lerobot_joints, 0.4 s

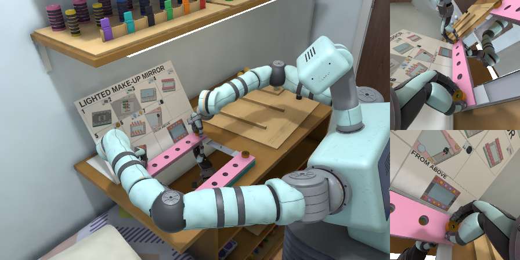R joints 116 31 -82 82 102 -117 144, 635 -2 46, 0 -1 -100, 87 -50 0, 21, tips 11 23 104, 19 56 105, 4 57 105. L joints 91 72 -61 72 143 -81 -29, 655 280 46, 1 -1 -100, -37 93 -1, 21, tips 14 -22 104, 17 -57 105, 3 -55 105. Torso joints 95. Base. Camera -12 802 754, 53 -64 -56, -79 -61 -5
{"right_j1.pos": 116.0, "right_j2.pos": 30.9, "right_j3.pos": -81.8, "right_j4.pos": 81.6, "right_j5.pos": 102.5, "right_j6.pos": -116.7, "right_j7.pos": 143.6, "right_grip.pos": 25, "right_thumb_x.pos": 10.6, "right_thumb_y.pos": 23.3, "right_thumb_z.pos": 104.0, "right_index_x.pos": 18.7, "right_index_y.pos": 56.0, "right_index_z.pos": 105.0, "right_middle_x.pos": 4.0, "right_middle_y.pos": 56.9, "right_middle_z.pos": 105.0, "left_j1.pos": 90.6, "left_j2.pos": 71.7, "left_j3.pos": -61.2, "left_j4.pos": 72.0, "left_j5.pos": 142.5, "left_j6.pos": -81.1, "left_j7.pos": -28.9, "left_grip.pos": 26, "left_thumb_x.pos": 14.1, "left_thumb_y.pos": -22.2, "left_thumb_z.pos": 104.4, "left_index_x.pos": 17.3, "left_index_y.pos": -56.9, "left_index_z.pos": 105.2, "left_middle_x.pos": 3.4, "left_middle_y.pos": -54.6, "left_middle_z.pos": 104.7, "t1.pos": 95.2, "forward.pos": 0.0, "left.pos": 0.0, "turn_left.pos": 0.0}

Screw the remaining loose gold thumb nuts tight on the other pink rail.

{"right_j1.pos": 111.9, "right_j2.pos": 35.2, "right_j3.pos": -77.1, "right_j4.pos": 87.6, "right_j5.pos": 94.3, "right_j6.pos": -109.4, "right_j7.pos": 128.1, "right_grip.pos": 29, "right_thumb_x.pos": 9.7, "right_thumb_y.pos": 22.1, "right_thumb_z.pos": 104.0, "right_index_x.pos": 18.9, "right_index_y.pos": 58.4, "right_index_z.pos": 105.2, "right_middle_x.pos": 4.0, "right_middle_y.pos": 59.1, "right_middle_z.pos": 105.2, "left_j1.pos": 90.6, "left_j2.pos": 74.9, "left_j3.pos": -62.9, "left_j4.pos": 78.5, "left_j5.pos": 135.2, "left_j6.pos": -72.5, "left_j7.pos": -18.7, "left_grip.pos": 30, "left_thumb_x.pos": 14.9, "left_thumb_y.pos": -21.2, "left_thumb_z.pos": 104.5, "left_index_x.pos": 17.3, "left_index_y.pos": -59.0, "left_index_z.pos": 105.3, "left_middle_x.pos": 3.3, "left_middle_y.pos": -56.9, "left_middle_z.pos": 104.7, "t1.pos": 95.2, "forward.pos": -0.1, "left.pos": -0.1, "turn_left.pos": 0.0}
